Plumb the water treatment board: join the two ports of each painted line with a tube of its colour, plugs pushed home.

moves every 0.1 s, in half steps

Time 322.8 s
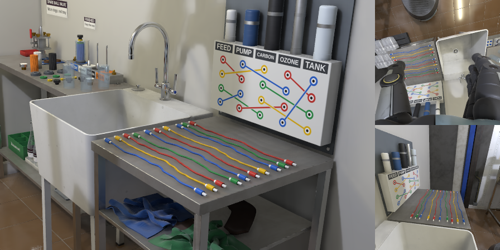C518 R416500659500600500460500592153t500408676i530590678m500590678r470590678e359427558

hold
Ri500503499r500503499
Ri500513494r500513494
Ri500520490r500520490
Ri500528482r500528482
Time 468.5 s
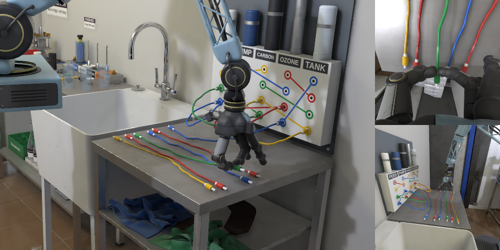C518 R542642576503600498571499570000t500487656i530610668m500510659r470610669e485471584

Ri500492505m500469477r500497502
Ri500492505r500495503
Rt500519487i500492504r500495503
Ri500495502r500497502
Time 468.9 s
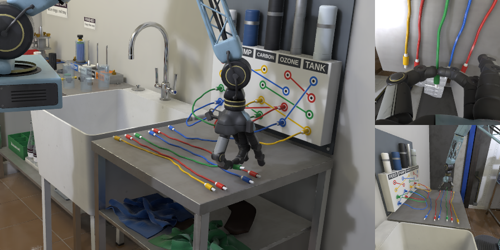C518 R542642576502600498571500571000t500488656i530600674m500510659r470603673e485471585

R501500498t500520487i500497501r500498501
Ri500497501
R501498498i500497501m500469476r500500499
Rm500468476r500499500
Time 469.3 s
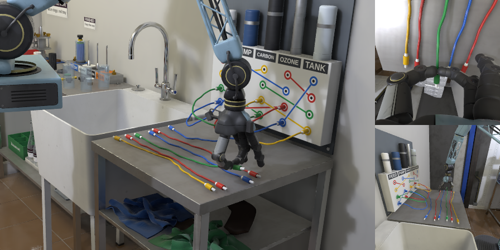C518 R542642576502600498571500571000t500488657i530596676m500510660r470601674e485471585

Rr500498501
Rm500468475r500495502
R502496501500498500500
R506476508502490499500
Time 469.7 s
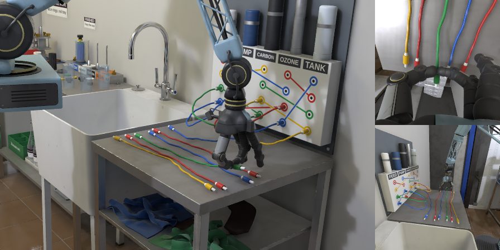C518 R542641576502600498570500572000t500488658i530595676m500510660r470596676e485471584

R514450515506480495500t500521485m500468475r500498501
R521426521509470492500
R527416529509462492500
R537420538511446493500e470460447
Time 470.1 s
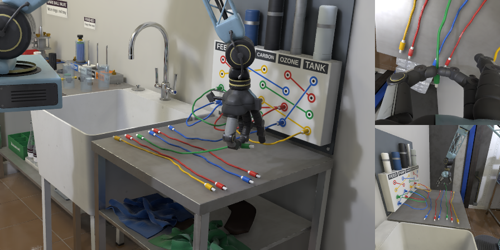C518 R547625582507600505549492587000t500488658i530595676m500510660r470595676e478461577

R543432544515434492500e487476431
R546448543516430494500
R546462543516428494500
R545472547518428497500
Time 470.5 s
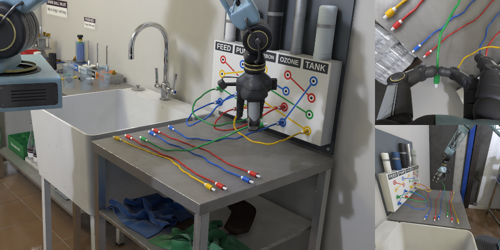C518 R557614592505598520497481598000t500488658i530595676m500510660r470595676e478459563

R548478548517428499500
R557482553518428501500
R566486559519432506500
R571492563517448507500
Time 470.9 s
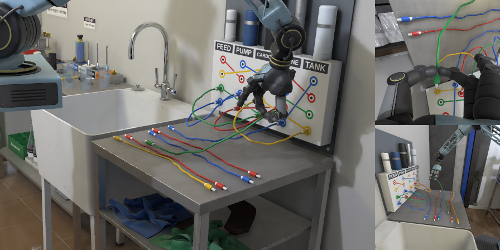C518 R570610604489595531449468580000t500488658i530595676m500510660r470595676e489472552

R575500564514464508500e566596516
R574506566512476510500e564602531
R573514563512490510500e558604536
R572520561510498509500
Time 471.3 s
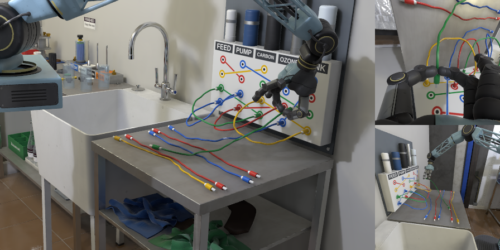C518 R586611618477590536441458569000t500488658i530595676m500510660r470595676e502493558

R565524555507500506500
R556530550503502503500
R543530538502502501500
R530526526
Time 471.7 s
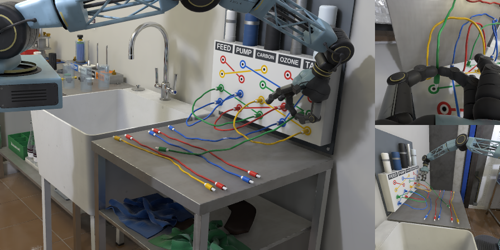C518 R597616627475589538442454567000t500488658i530595676m500510660r470595676e510514567

R515516513
R505506506
hold
hold
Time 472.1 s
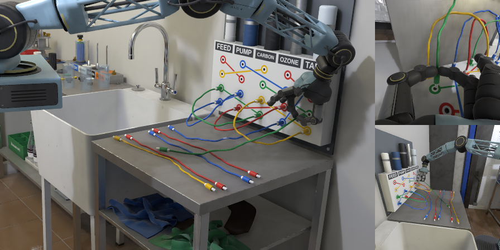C518 R598618628475589538442455568000t500488658i530595676m500510660r470595676e511518569

R508502502
R513502506
R512506508
R508506509
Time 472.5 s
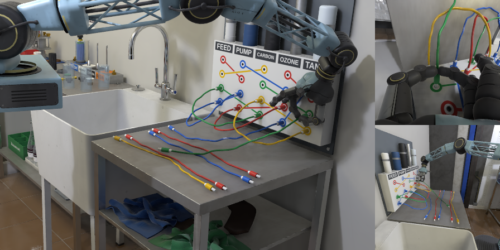C518 R600619630475589538442455568000t500488658i530595676m500510660r470595676e512522571

R506506508
R506502508
R505494506493500494500
R506486502488500490500
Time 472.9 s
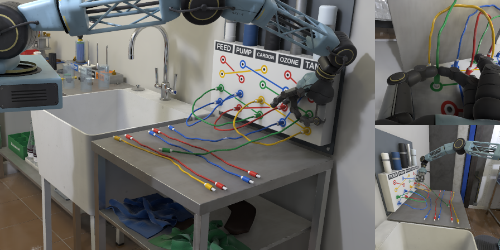C518 R601619631478591536441458569000t500488658i530595676m500510661r470595676e512523573

R506484502
R505492504
Rt500522484m500467473
hold
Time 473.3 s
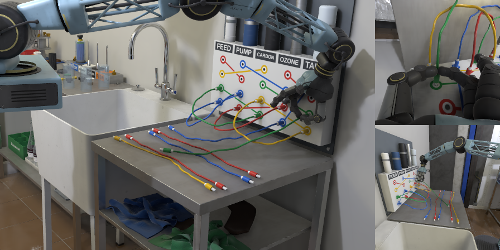C518 R601618631479592533440461570000t500488658i530595676m500510661r470595676e511520574

hold
R506488502499500498500
R504480501497500495500
R505480504502500492500
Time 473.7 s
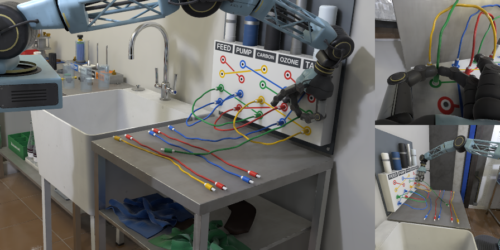C518 R602616631480592533440462570000t500487659i530595676m500510661r470595676e510518574

R507484506507498490500
R510488507510496486500
R514488510513494485500
R517488513512496487500
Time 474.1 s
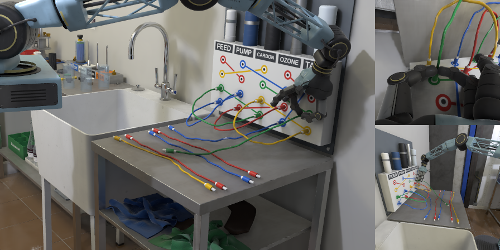C518 R603616631486591538435463566000t500487660i530595676m500510661r470595676e510514570

R521486515
R516488515t500524482m500466473
R514488515
R514490515503500497500
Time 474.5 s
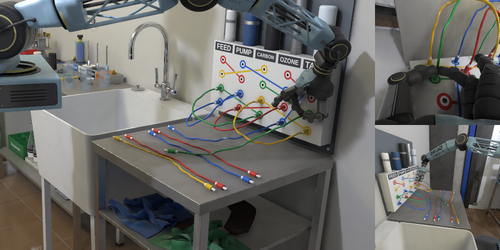C518 R604616632487591539434463565000t500487660i530595676m500510661r470595676e510514569

R512492514
R509492511501500498500
R505492506498500499500
R501494502497502503500
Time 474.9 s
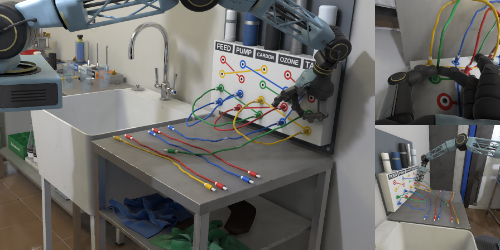C518 R604616632486591538434463565000t500487660i530595676m500510661r470595676e510514570

R498496501494506507500
R498496501494504505500
R498496501498502501500
hold
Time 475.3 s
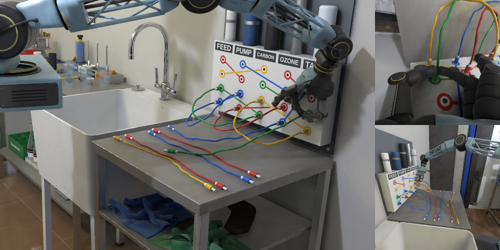C518 R603616632484592536437463568000t500487660i530595676m500510662r470595676e510516572

hold
Rt500523482i500501500m500467473r500501499
Rt500515488i500510495m500477483r500506497
Rt500501495i500517491m500496494r500518490
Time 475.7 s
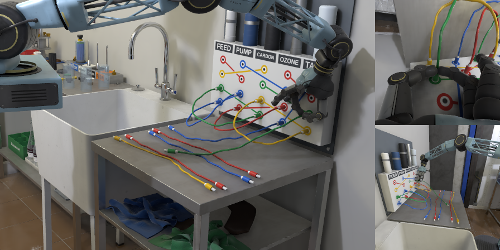C518 R603616632484592536437463568000t500487660i530600674m500510661r470598675e510516572

R499498498t500493497i500522486m500508498r500526484
Rt500492498m500510499r500522485
Rt500493499i500514490m500510500r500514489
Rt500496500m500504501
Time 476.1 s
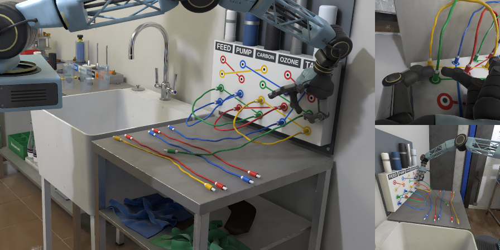C518 R603616631485592536437463568016t500480658i530621660m500519660r470623659e510515572

Rt500499500i500506495
Ri500502498
R497500497m500499500
R492498493
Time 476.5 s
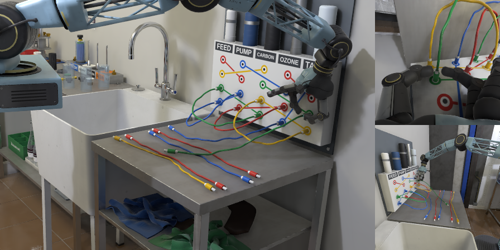C518 R603616631485592536437463568016t500479658i530624657m500518660r470624657e510515572

R485492487
R477482481
R463464470
R450450458496500499500
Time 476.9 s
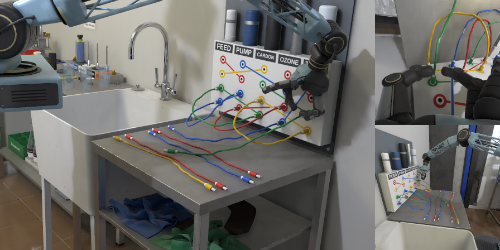C518 R596611626485592536437463568016t500479658i530625657m500518660r470624657e507505567

R435454443490498497500e458404439
R422468439485496494500e458412425
R408486444483486493500e451416440
R392500455482470490500
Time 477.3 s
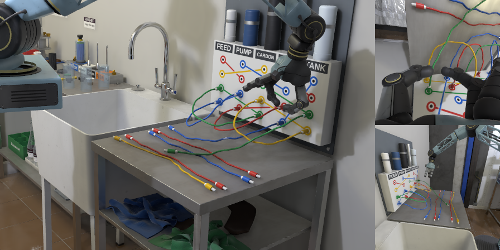C518 R578606613489596525430475567016t500479658i530625657m500518660r470625657e497484553

R383516478484450491500
R382528498487436494500
R386536510491428495500
R391538522493424496500e490486499
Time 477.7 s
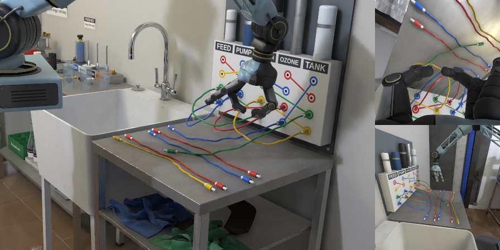C518 R553612613487599510405485527016t500479658i530625657m500518660r470625657e489472553

R396536527495424496500
R402538529497426497500
R402538529499426498500
R401538531499426498500
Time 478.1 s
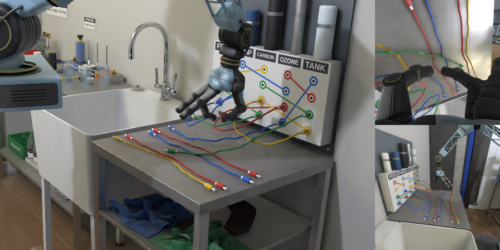C518 R531620619488599501405488471016t500479658i530625657m500518660r470625657e488470554

R404538530499426496500
R404538530501426496500
R404536530501428496500
R408536527501430496500
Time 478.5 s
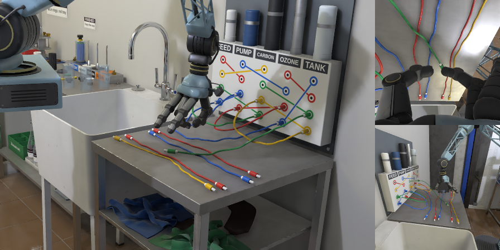C518 R510629625493600495436492424016t500479658i530625657m500518660r470625657e487470561

R420530524503438497500
R435524520502452499500
R462514509500472500500
R487506502500490500500
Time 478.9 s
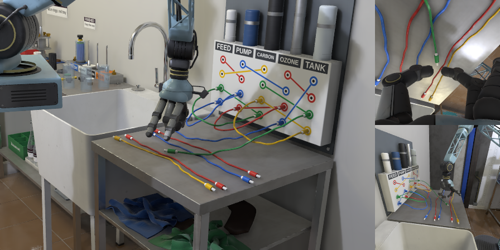C518 R498633629496600494462493408016t500479658i530625657m500518660r470625657e487470568

hold
hold
R504520499500500500500
R511542497502496499500
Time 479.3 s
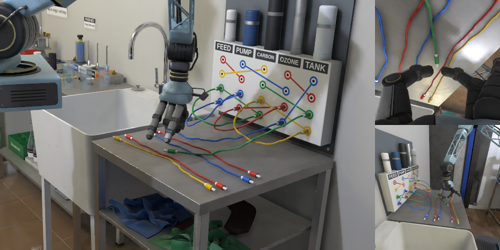C518 R499637628496600494462493408016t500479658i530625657m500518660r470625657e488471568

R514556496502496499500
R512556493501496498500
R506550495
R502542499
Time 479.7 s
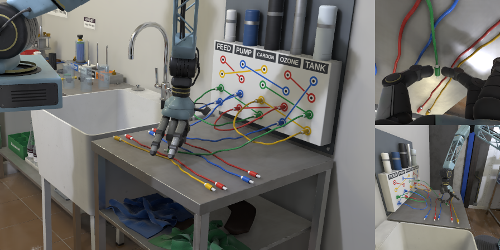C518 R501648627497600495465494407016t500479658i530625657m500518660r470625657e493479572

R502532499
R501524498
R500514500
hold
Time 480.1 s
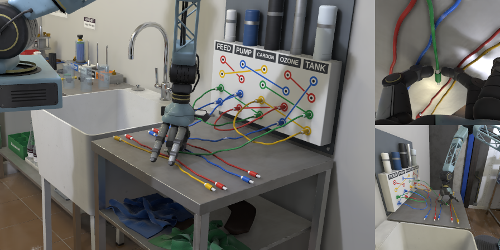C518 R502653627497600495465495407015t500480657i530625657m500518660r470625657e495483575

Rt500500501
hold
R498502499t500501501m500498500
R496502499t500504501m500495500
hold
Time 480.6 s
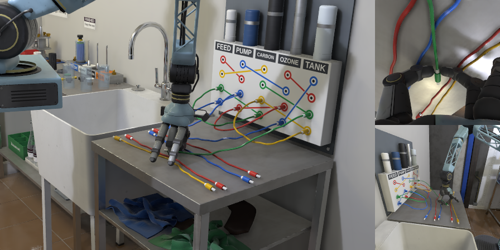C518 R501652628498600496465495407011t500481657i530625657m500515660r470625657e495482575

R496502499t500504501m500495500
Rt500499500m500499500
Rt500507496i500497503m500487493r500497502
R498502499t500515491i500493506m500476484r500494505
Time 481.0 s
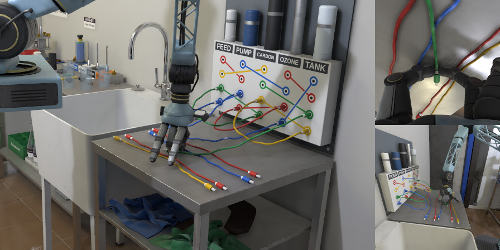C518 R501653628497600496465495407003t500484657i530624658m500510658r470623659e495482575

R498494499t500520487i500493506m500470477r500493506
R498486499t500520488i500492506m500472479r500492506
R501476498i500492506m500472479r500492506
R501468498t500519488i500492506m500471479r500492506
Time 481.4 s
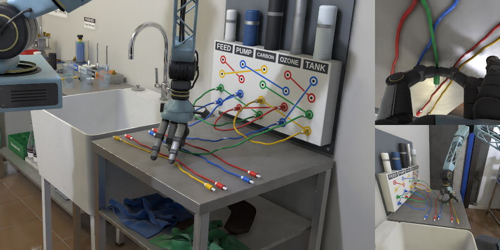C518 R501649627497600495465495407000t500487656i530614666m500509659r470614666e494480574

R500458500t500519488i500492505m500470478r500492505
R499454502i500492505m500470477r500492505
R500470500t500520487i500492505m500469476r500492505
Ri500492505r500492505
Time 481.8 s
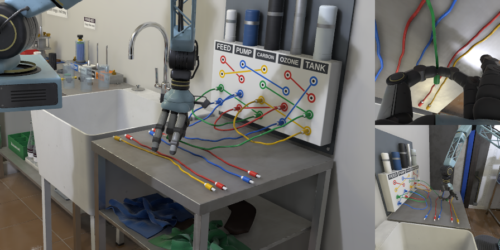C518 R501641627497600495465495407000t500487657i530605672m500509659r470604672e491475570

Ri500492504r500492504
R500500500
R500498500
R507482504499508502500i500496501m500468475r500496501
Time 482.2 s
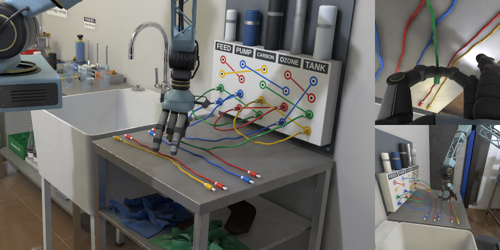C518 R501641628497600495464494407000t500488657i530597675m500509660r470597675e491475570

R515460506499520502500
R524436511499534504500
R531422514496546505500
R539420518498556506500
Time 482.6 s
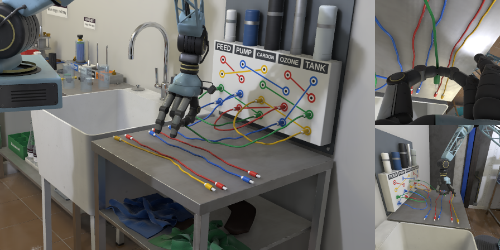C518 R507626630493600495439492421000t500487657i530594676m500509660r470594676e487469566

R542426521498566506500
R542436521501572504500
R540446520501572502500
R540452518501570502500
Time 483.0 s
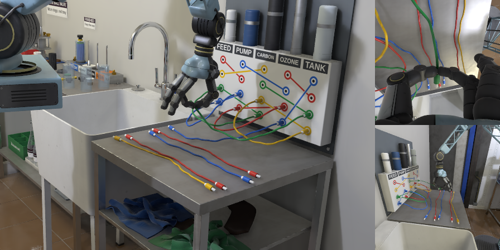C518 R515613635489599501407490463000t500487657i530594676m500509660r470594676e481463564

R539456518501570502500
R539460518502570501500
R538462520502570499500
R542462521502570499500
